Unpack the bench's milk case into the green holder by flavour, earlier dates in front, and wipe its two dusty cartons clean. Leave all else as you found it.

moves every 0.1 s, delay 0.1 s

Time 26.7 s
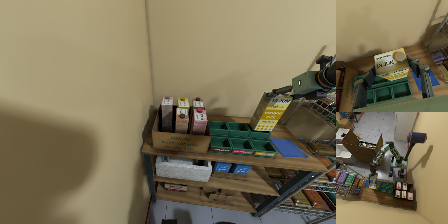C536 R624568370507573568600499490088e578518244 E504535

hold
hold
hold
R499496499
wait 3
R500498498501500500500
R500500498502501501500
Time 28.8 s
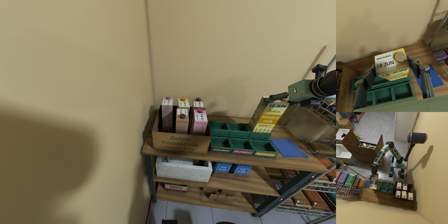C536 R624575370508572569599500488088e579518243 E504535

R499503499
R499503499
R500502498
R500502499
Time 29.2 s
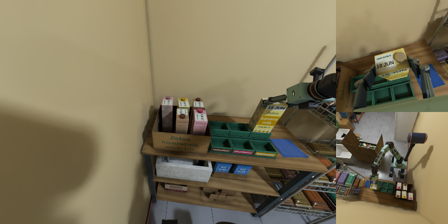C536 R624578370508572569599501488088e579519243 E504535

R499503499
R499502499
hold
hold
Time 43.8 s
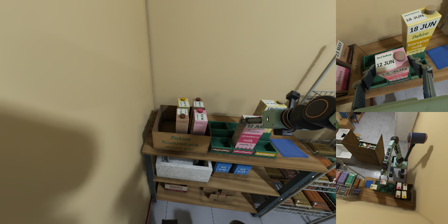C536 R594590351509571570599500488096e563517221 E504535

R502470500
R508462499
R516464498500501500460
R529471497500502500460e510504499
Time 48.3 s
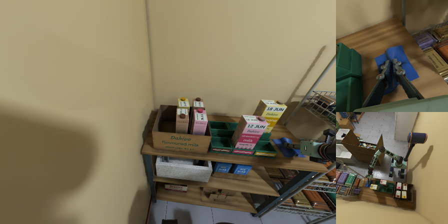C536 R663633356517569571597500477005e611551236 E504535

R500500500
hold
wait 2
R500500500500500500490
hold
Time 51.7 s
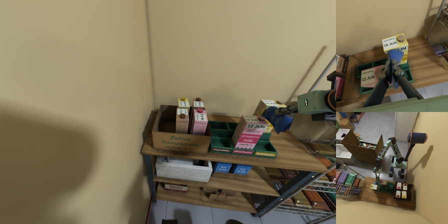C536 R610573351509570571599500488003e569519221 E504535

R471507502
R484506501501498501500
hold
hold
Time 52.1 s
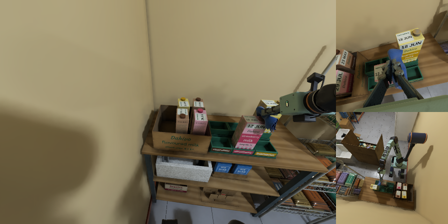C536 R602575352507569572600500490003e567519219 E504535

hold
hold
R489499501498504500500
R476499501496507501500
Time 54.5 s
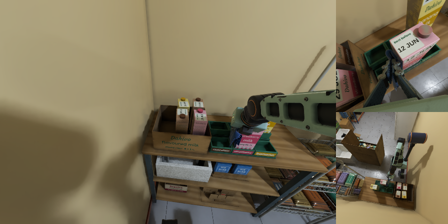C536 R578595353523580555592500461003e542508234 E504535

R498456501501497500500
R500462501502494500500
R510473500503492500500
R521485498503490499500
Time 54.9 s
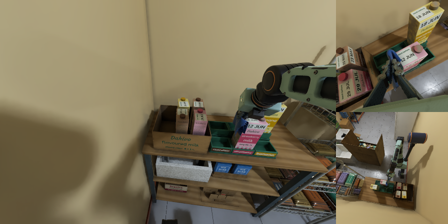C536 R579578353519579559595501469003e546510227 E504535

R531492497504486499500
R537495495505484499500
R540498494505483499500
R538500494505483499500e553524486
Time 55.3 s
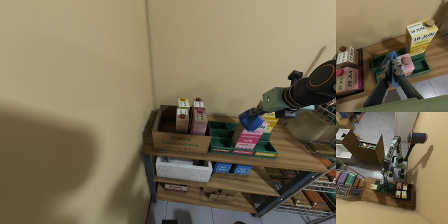C536 R593576351505574567600501492003e561516221 E504535

R539502495505483499500
R541504494505484499500
R533508496503488499500
R523514498502492499500
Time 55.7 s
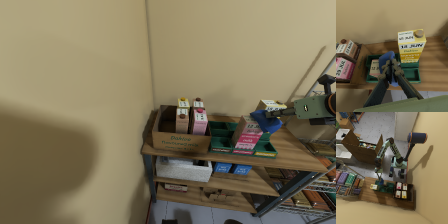C536 R609577349488569571599501515003e584529218 E504535

R510525499501496499500
R500535499501498500500
R496542500
R498547499
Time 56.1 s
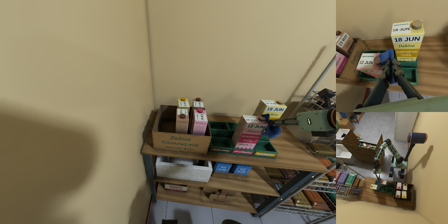C536 R612594349485568572598500520003e591535216 E504535

R499548499
R499546499
R499541500
R499533499
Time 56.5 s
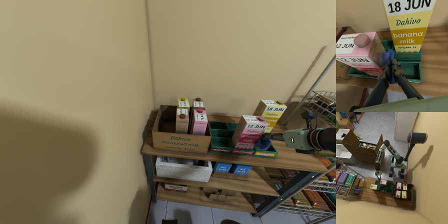C536 R612611349485568572598500519003e597541217 E504535

R499508499
R499482500
R500464500
R500457501
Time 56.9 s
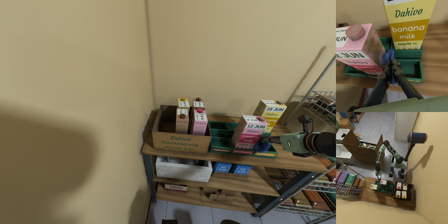C536 R612607348486568572598500519003e595539217 E504535

R500453501
R501453501500500500500
R503453500500503500500
R503453500500507500500
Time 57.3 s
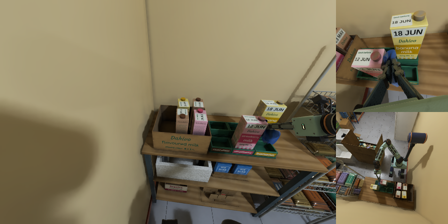C536 R612584349489569572599500516003e588533217 E504535

R499457501500511500500
R494464503500514500500
R486473505500515500500
R480483506500514500500
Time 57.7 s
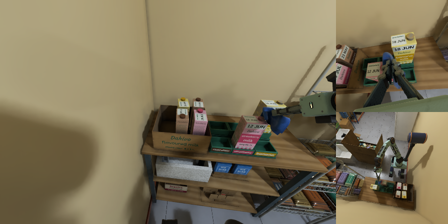C536 R609571350501569572600500498003e572521219 E504535

R478496506500512500500
R480507505500510500500
R486515503500509500500
R492518501500507501500
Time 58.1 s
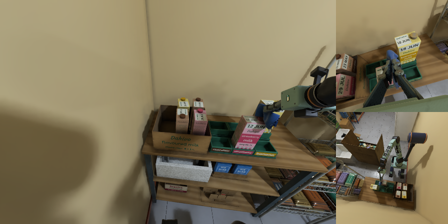C536 R600574352515570570598499480003e557514222 E504535

R497513501
R499505500
hold
hold
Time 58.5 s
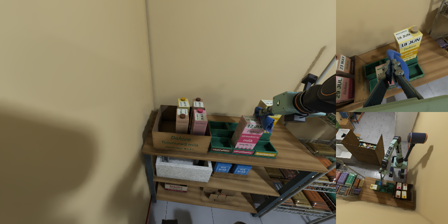C536 R600576352515570570598500478003e555514223 E504535

hold
R502500500
R509502499
R512503499
R497503501
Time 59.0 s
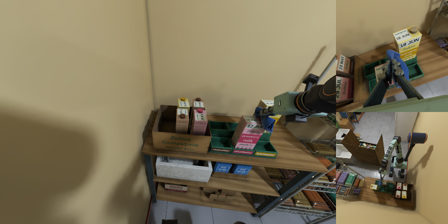C536 R603577352515570570598501479003e557514223 E504535

R484502502
R497501500500501499500
R514501498500500500500
R503502500500497501500
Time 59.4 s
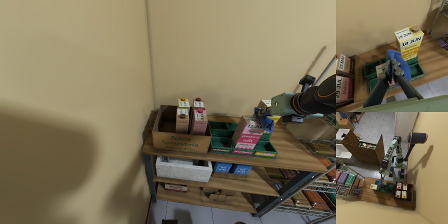C536 R601577352516569570597500478003e557514223 E504535

R483501503500494500500
R473501505500492499500
R474503507500490500500
R481505513499489501500
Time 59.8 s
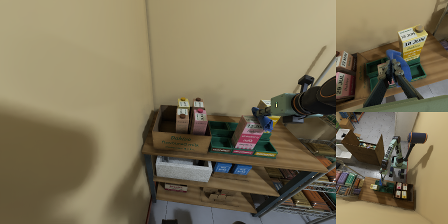C536 R595577353510569571599499487003e559515221 E504535

R488505517499490501500
R486502510500494500500
R482500497501498500500
R486499482
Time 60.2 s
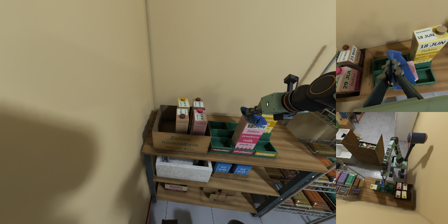C536 R588579357501570571600500498003e562516223 E504535

R496500475
R508501478
R516502489
R518503505
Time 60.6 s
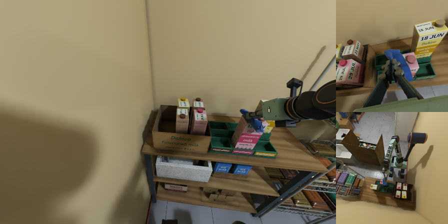C536 R588579349501569572600500498003e563519215 E504535

R515502517
R504502524
R493501522
R484500511
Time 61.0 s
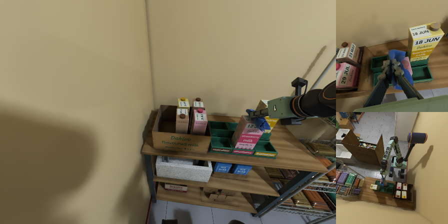C536 R591579357501570572600500499003e565516224 E504535

R481501496
R486501482
R495501476
R507501478
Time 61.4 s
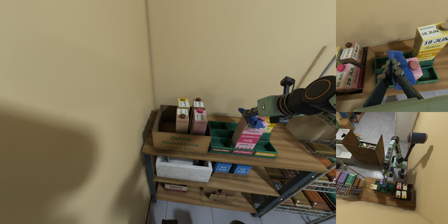C536 R586580351502569572600500498003e561517217 E504535

R516502489
R519502504
R515501517
R504501524
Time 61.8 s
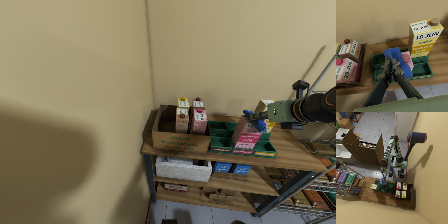C536 R592580351500569572600501499003e565518219 E504535

R493501523
R484501512
R481501498
R485501483
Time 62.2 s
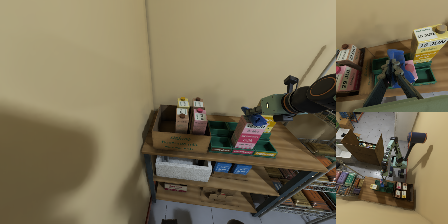C536 R588580357501570572600500498003e562516223 E504535

R494501476
R507501479
R516502489
R519502504
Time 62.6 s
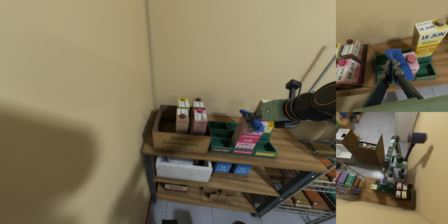C536 R588580349501569572600500498003e563519215 E504535

R515501517
R504501524
R493501523
R484501512500500499500
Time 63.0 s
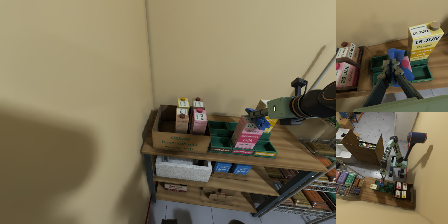C536 R592580356501570572600501499003e565516223 E504535

R480501499
R485501484
R494501476
R507501478
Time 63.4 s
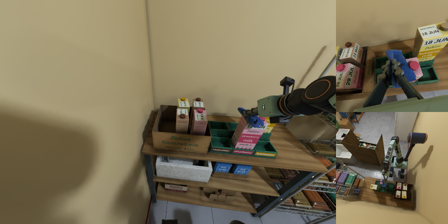C536 R586580353502569572600499498003e561517217 E504535

R516501488
R518502505
R514502517
R504502525
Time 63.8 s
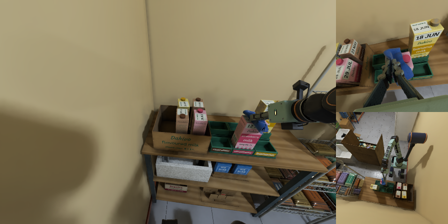C536 R592580351500569572600500499003e565518219 E504535

R493501523
R484501512
R480501498
R485501484
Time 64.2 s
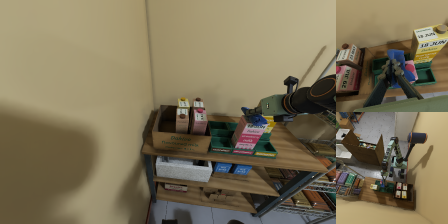C536 R588580357501570572600500499003e562516223 E504535

R494501476
R507501478
R516501488
R518502504
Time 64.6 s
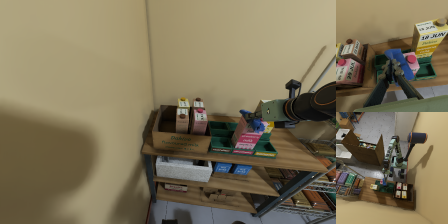C536 R588580349501569572600500499003e563519215 E504535

R514502517
R504502525
R494501524
R484501512
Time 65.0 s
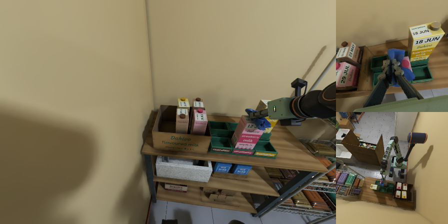C536 R592580356500570572600500499003e565516224 E504535

R480501501
R486501497
hold
R499501501
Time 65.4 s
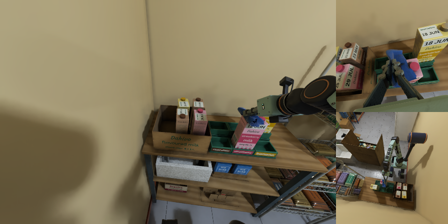C536 R586580356501569572600500499003e562515223 E504535

hold
R501498501
R503488503
R507478508500501500500
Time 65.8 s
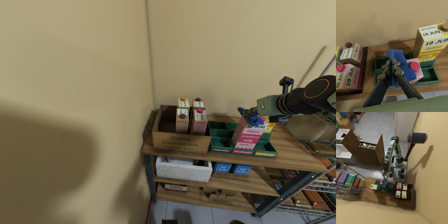C536 R587578357501570572600500499003e562515223 E504535

R517471515500503500500
R528471520500503500500
R535474523500503500500
R537480523501504499500
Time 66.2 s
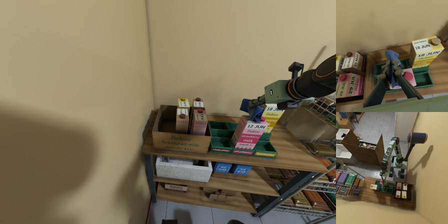C536 R597566365503570571600501495003e563513233 E504535

R540487522501504499500
R539495518501504499500
R534503512
R524508506
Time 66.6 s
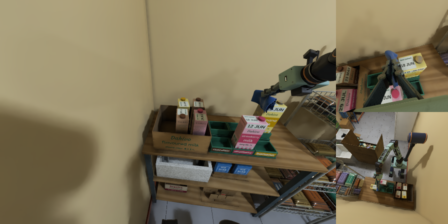C536 R611563372506570571600500491003e569514244 E504535

R513506502
R504503500500501500500
hold
hold
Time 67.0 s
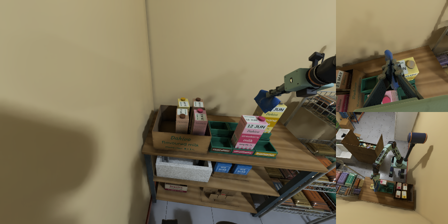C536 R616565373507570572600500490003e571514245 E504535

hold
R502500499
R511501497500497500500
R523502495500493500500
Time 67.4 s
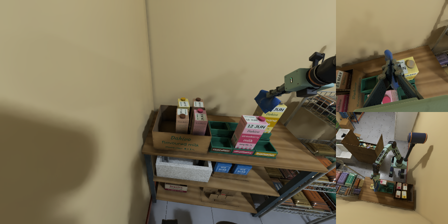C536 R618565373506570571600500491003e574515244 E504535

R533502493501488500500
R538502493501485500500
R539503494501486500500
R537505495500488500500
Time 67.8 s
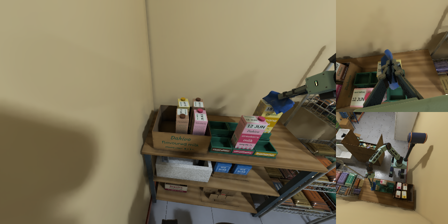C536 R633565370492569572599500512003e593528245 E504535

R525511497500492500500
R514519499500496500500
R504530499
R498539499
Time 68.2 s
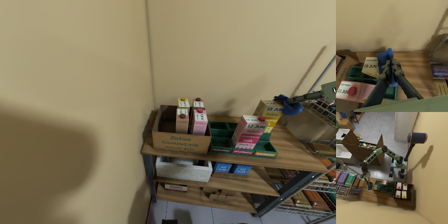C536 R641574369485569571598500520003e602537246 E504535

R497543499
R498547500
R498547500500499500500
R498545500e509512496
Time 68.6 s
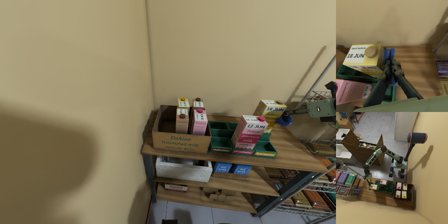C536 R641595368486568572598500519003e606542242 E504535

R498539499
R497529500
R498502500
R498476501
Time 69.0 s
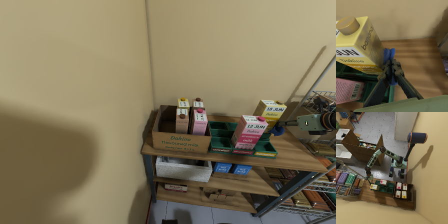C536 R641604368486568572598500519003e608545241 E504535

R498458501
R499452501
R499448502
R500449501500501500500
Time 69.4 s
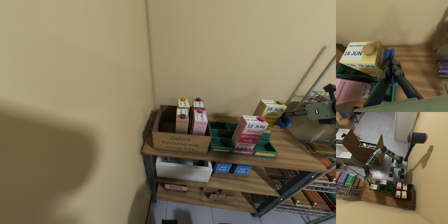C536 R641582368486569571598500519003e604539244 E504535

R501453501501506500500
R501459501501511500500
R495471501501515500500
R486481501501518500500e458465496
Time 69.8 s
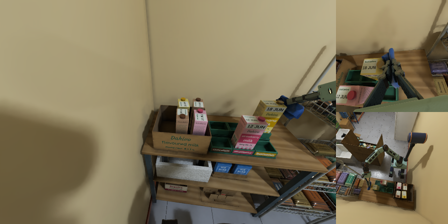C536 R640568369496568573600500505003e595530244 E504535

R480491502500519500500e452464498
R478496503500519500500e449466504
R480499505500519500500e448470510
R481500506500519500500
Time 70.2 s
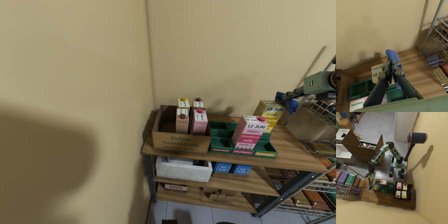C536 R631566371517568571597500476003e573515246 E504535

R482500507500518500500
R482499507500518500500
R482499508500519500500
R482499508500519499500
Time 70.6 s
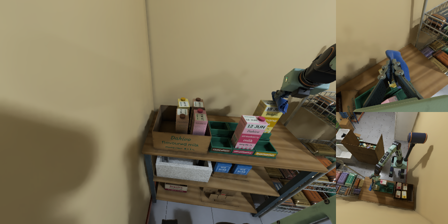C536 R623566374536568564587501451003e552508255 E504535

R483499507500519500500
R483499507500519500500
R483501507500519501500
R482502507500519500500
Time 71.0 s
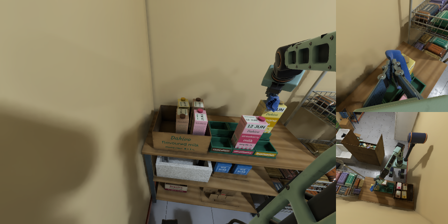C536 R615566377554569549567500426003e546507260 E504535

R483502505500520500500
R482503504501520500500
R482504502501519500500
R482506502501519500500
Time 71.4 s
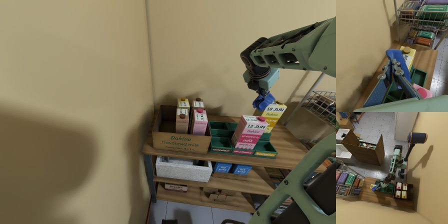C536 R608567378565568534546500411003e552509267 E504535

R488512502500519500500
R495520501500519500500
R500526499500519500500e524518534
R501529498500519500500e526522535
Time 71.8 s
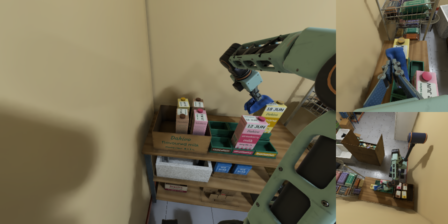C536 R605575378572568514520500402003e561515281 E504535

R503534499500517500500e524524533
R501539500500514500500e522525530
R500544499500508500500e518520522
R500547499500503500500
